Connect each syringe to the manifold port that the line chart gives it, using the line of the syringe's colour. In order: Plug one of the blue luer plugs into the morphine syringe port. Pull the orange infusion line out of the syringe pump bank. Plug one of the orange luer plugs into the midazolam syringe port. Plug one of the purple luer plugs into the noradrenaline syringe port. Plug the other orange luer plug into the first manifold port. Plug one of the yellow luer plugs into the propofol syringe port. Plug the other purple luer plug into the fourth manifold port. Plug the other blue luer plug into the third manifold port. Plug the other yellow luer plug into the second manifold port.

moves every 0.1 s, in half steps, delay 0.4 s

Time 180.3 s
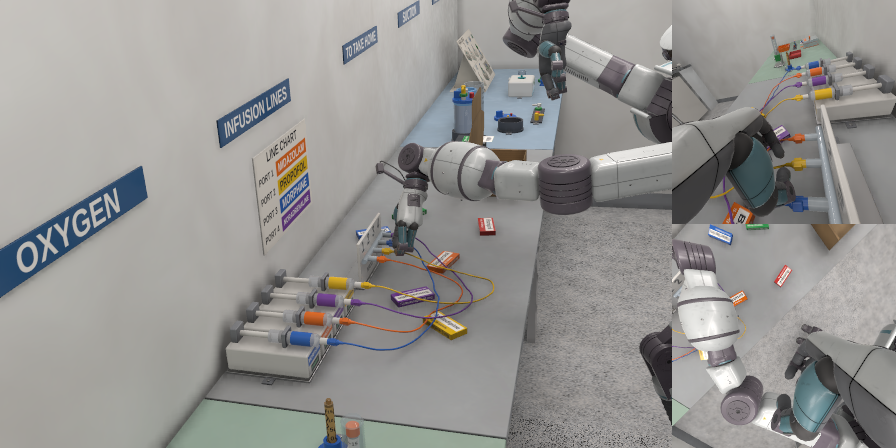C522 R626607699497551414513586550016t524533633i526583635m509555593e639595835 L525707701472596497493501600008t524463633i526423635m508446593e618651650

L585432478e514404437
L587436478e519400442
Re500500500 L587436478e523404448
Re500498498 L579438480e525414457
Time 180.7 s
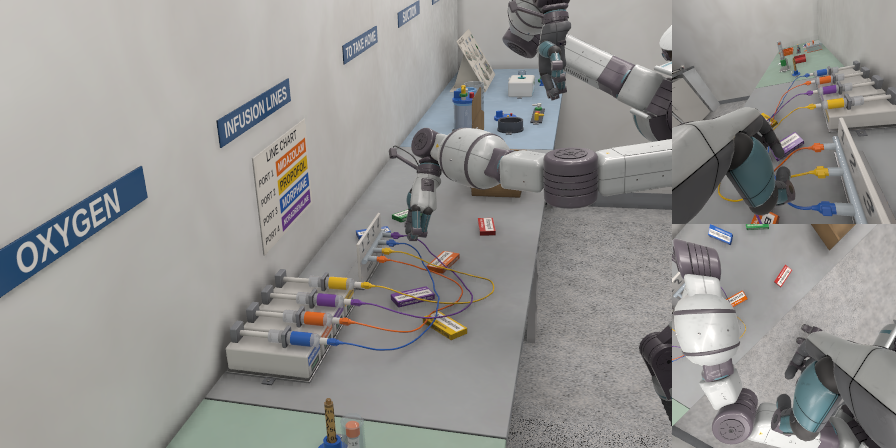C522 R626607699497551414513586550016t524533633i526583635m509555593e639595835 L535696699471596497493501600007t524461633i526423635m508446593e618642640

L570448482e526416469
L554460485e525420482
L539470491e522430491
L523482495e516454496
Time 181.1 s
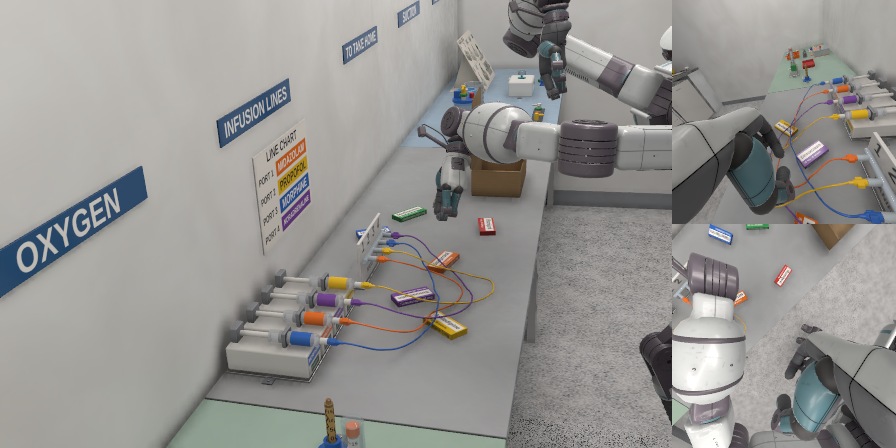C522 R626607699497551414513586550016t524533633i526583635m509555593e639595835 L554682695470595497493501600006t524461633i526423635m508446593e622621626

Le506480501
hold
L500500500
hold
